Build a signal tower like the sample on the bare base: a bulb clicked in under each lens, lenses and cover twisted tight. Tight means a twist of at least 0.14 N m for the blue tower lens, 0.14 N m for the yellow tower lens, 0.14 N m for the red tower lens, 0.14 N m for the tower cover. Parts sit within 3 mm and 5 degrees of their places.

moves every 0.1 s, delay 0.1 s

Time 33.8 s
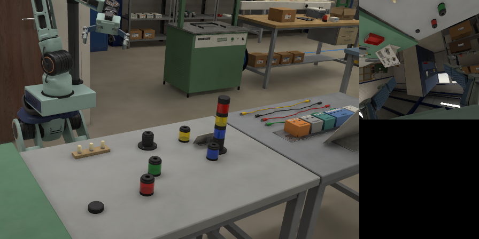C523 R430588635506534406599510510138e342544718

hold
R500501500
R500503499501500501500
R499508498502499504500
R499514497504499506500
R498520496505498508500
R498526496506497511500
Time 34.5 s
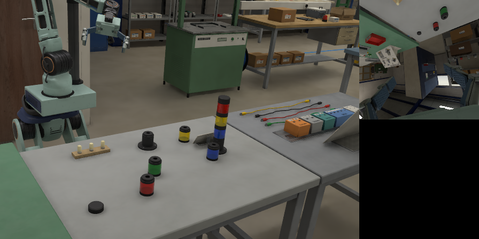C523 R429594634505539408598518513138e344544717

R496531496508497513500
R495535496510496514500
R493541497512495516500
R491544499512494517500
R490547501514493518500
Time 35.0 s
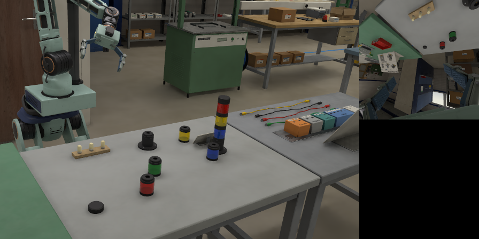C523 R427612632499555416589538524138e349542712

R487550503515492520500
R484553505517490520500e516496484
R481559510520491520500e520496482
R477560515520499515500e528497481
R482545515512514504500
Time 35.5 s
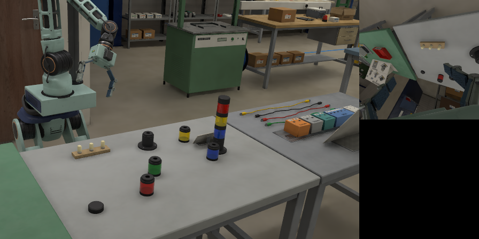C523 R417645637484578440566554553138e361540703

R490525510502524495500
R496514502496526490500
R500510496494525487500
R501510493493526485500
R501510493492526484500
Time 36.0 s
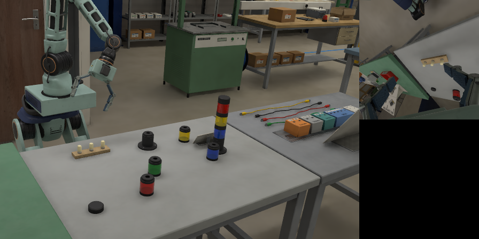C523 R414654638473579446589543518138e373540698

R502512494492526484500e513502489
R502513495493527484500e512503485
R502515494493531481500e512503481
R503515495493530481500e509503481
R503514497494528482500e506503481
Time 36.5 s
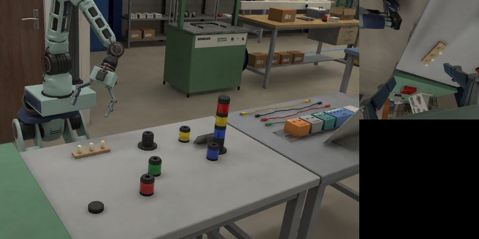C523 R415661635470581449591509460138e379541690

R503514497495529482500e504504480
R504514497495529482500e502504479
R505513498495529481500e499504479
R506512498496530481500e496504479
R506510498496530481500e493505479
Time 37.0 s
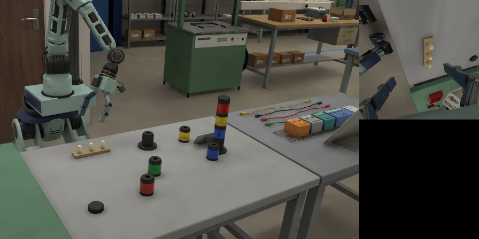C523 R418668633472586457554476419138e380544678

R507508498496530482500e490505479
R508506498497530481500e488505480
R509505497498529481500e487504481
R509503497498529482500e485504482
R509501497499529482500e483505484
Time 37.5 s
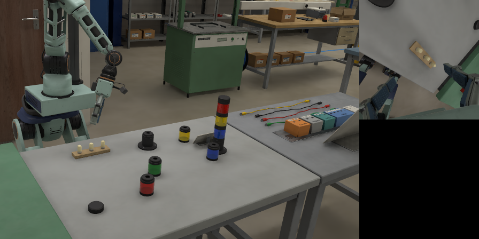C523 R422672632480591463498462407138e373546668

R509498496499527483500e482505486
R509496495499527484500e482505487
R509495494500526484500e482505488
R508494494500525485500e481505490
R507492493500523486500e481504492
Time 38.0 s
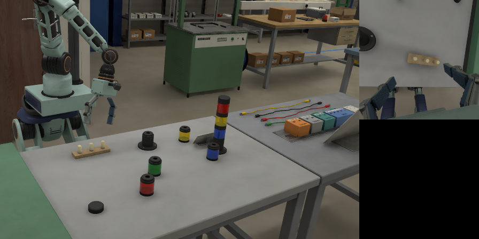C523 R426670629492595469443470424138e364549661

R507492493500521487500e482504494
R506492494500520488500e483504495
R506492494501518489500e485503496
R505491494501516489500e485503497
R504492494500514491500e487502498
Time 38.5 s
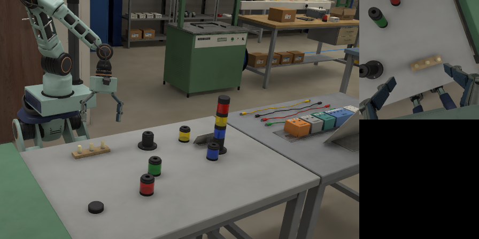C523 R430665626502595470413487452138e355551659

R503493495500512492500e489503498
R503493496501509494500e490502499
R501494497501507495500e492502500
R501496497500506497500e495501500
R501498498500504498500e498501500
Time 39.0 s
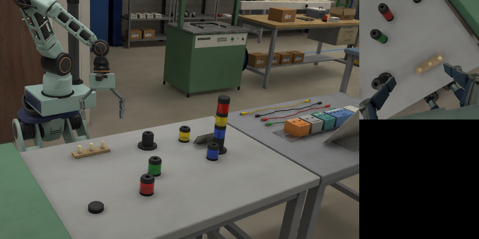C523 R431662623508595469404499471138e350552658

hold
hold
R500503500500500500460
R500506500500500500460
R500508500500499500460
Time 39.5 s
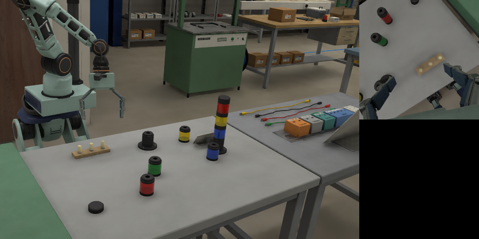C523 R431662623509595469404500473132e350552658

R500509500500499500460
R499512500500500500460
R499513500500500500460
R500514500500500500460
R500516500500500500462e507504491
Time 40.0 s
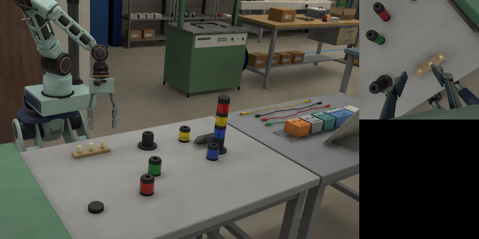C523 R431669623509595469404500472056e354553656

R500518500e507505489
R500519500e508505489
R500521501e510506489
R500522501e511507488
R500521500e510508488
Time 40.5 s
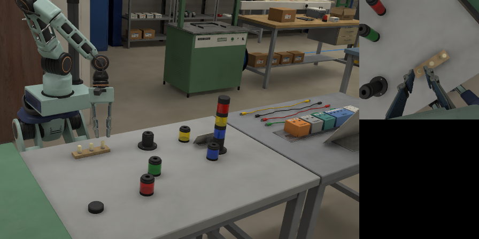C523 R431679623509595469404500472032e359556649

R500519500e509508488
R500515501e507507490
R500511501
R499506500
hold
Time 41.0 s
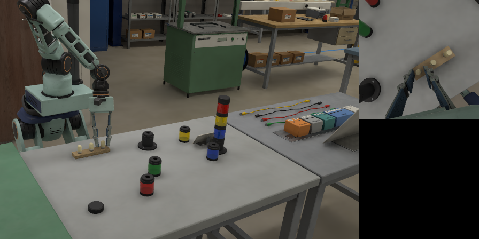C523 R431687623509595469404500472032e362560645

R500500500
R500500500500500500468
hold
hold
hold
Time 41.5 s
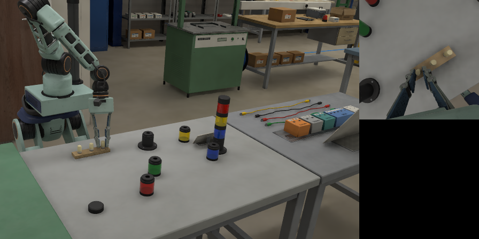C523 R431687623509595469404500472016e362560645

hold
hold
hold
hold
R500491500500496500500
R501482500500491500500
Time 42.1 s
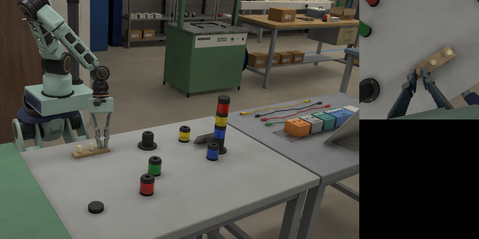C523 R431686623510595469405500470015e361559646

R508477503500487500500
R519476507500485499500
R530477512500484500500e498501499
R538478516500483500500e506505492
R541481517500484500500e512507488
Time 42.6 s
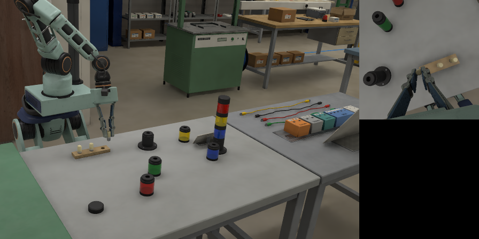C523 R443674628518595473417500444015e358557648

R543482518499484499500e516509487
R544484519499484499500e520510487
R544487519500484500500e523511487
R543490518500484500500e525513486
R539494516500484499500e523514486
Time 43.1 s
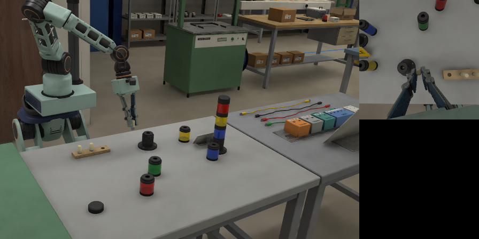C523 R464666637524595479435499424015e370563641

R530500512500485499500e517514487
R518507508500487499500
R509508503500492499500
R502505501500496499500
R500502500
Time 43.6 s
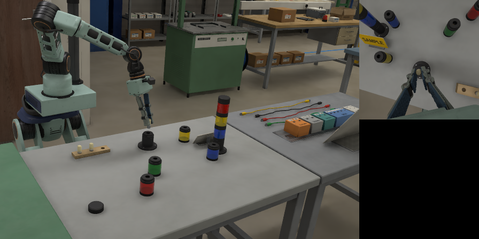C523 R476668641529595485454500411015e376569636

hold
hold
hold
R499501500
R499503500
R499505500
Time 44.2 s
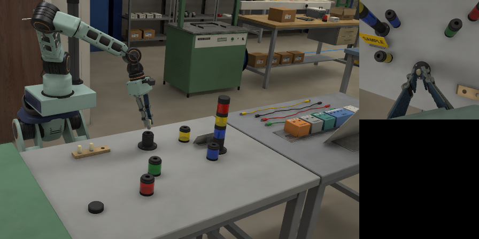C523 R476669641529595485454500411015e376569635

R499505500
R499505500
R499505500
R499506500
R500505500
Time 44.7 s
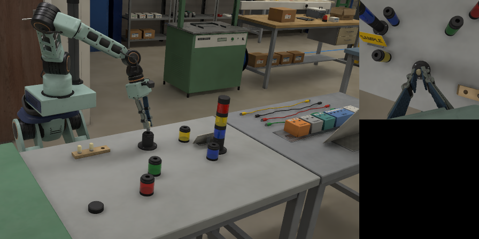C523 R475671641529595485454500411015e376569635

R500505500
R500505500
R500505500
R500505500
R500505500
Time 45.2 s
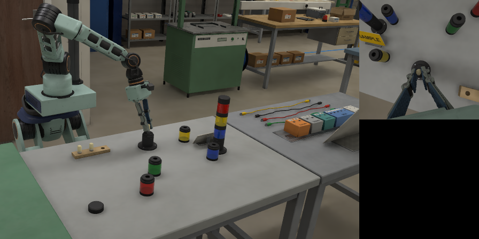C523 R475674641529594485454500411015e377570635

R500505500
R500504500e502504497
hold
hold
hold
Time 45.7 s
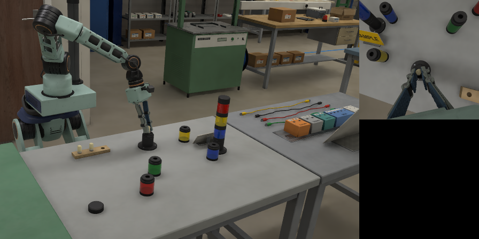C523 R475676641529594485454500411015e378571634

hold
hold
R499500501
R499499501
hold
hold
R500500500
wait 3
R500500500500500500518
hold
hold
